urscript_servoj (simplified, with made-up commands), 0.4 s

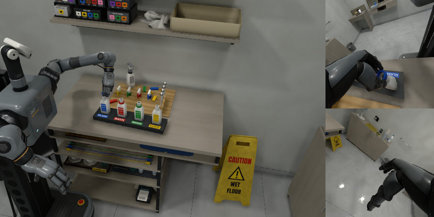R joints -32 78 67 135 92 -89 28, 390 -409 1210, 0 0 -100, 100 0 0, 96, tips 17 -13 122, 29 106 123, 6 107 125, -18 107 121. L joints -37 63 49 125 113 -99 -44, 285 434 1021, -25 -1 -97, -46 88 11, 29, tips 16 -21 124, 25 -67 124, 6 -67 125, -13 -42 56. Torso joints 679. Base. Camera 858 -987 2051, -11 79 -61, 99 16 4
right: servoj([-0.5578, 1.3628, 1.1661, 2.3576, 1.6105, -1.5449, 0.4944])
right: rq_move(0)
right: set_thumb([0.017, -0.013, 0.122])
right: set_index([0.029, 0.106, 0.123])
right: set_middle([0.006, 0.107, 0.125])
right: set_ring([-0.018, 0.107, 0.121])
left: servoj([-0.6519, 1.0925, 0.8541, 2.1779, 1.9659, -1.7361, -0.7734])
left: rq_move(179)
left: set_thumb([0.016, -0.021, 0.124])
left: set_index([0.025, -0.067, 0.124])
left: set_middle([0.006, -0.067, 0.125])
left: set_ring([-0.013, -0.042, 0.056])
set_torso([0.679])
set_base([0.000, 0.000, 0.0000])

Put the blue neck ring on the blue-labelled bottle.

right: servoj([-0.5578, 1.3617, 1.1665, 2.3575, 1.6105, -1.5452, 0.4936])
left: servoj([-0.6645, 1.0668, 0.8510, 2.1844, 1.9508, -1.7290, -0.7975])
left: rq_move(217)
left: set_thumb([0.017, -0.035, 0.121])
left: set_index([0.025, -0.062, 0.123])
left: set_middle([0.006, -0.061, 0.123])
left: set_ring([-0.013, -0.042, 0.057])
set_base([0.000, 0.000, -0.0002])
